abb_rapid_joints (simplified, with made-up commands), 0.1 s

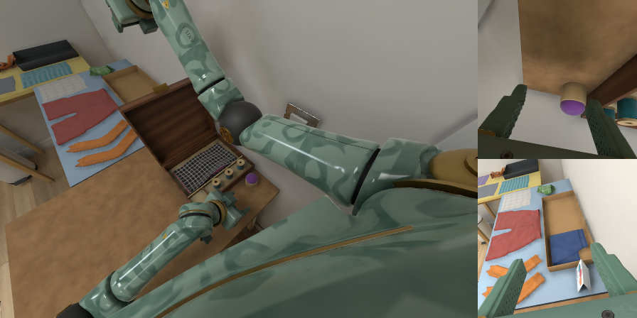R joints 72 -16 -8 69 152 90 -24, 715 -26 477, 84 25 -48, 28 -96 0, 73. L joints 24 14 -71 113 41 -74 26, 284 -118 80, 21 -64 -74, 95 31 0, 67. Torso joints 394. Base. Camera 112 -32 620, 51 -25 -82, -45 -89 0
T_ROB_R: MoveAbsJ [71.7,-16.4,-8.2,69.1,152.4,90.1,-24.4], v10, fine, tool0;
T_ROB_R: g_MoveTo 72.8;
T_ROB_L: MoveAbsJ [24.5,13.9,-71.2,112.6,41.0,-73.6,25.8], v10, fine, tool0;
T_ROB_L: g_MoveTo 67.2;
Set_torso [393.9];
Set_base [0.0,0.0,0.0];

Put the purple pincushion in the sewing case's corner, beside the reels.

T_ROB_L: MoveAbsJ [24.4,11.4,-70.8,110.1,39.2,-74.3,27.2], v100, fine, tool0;
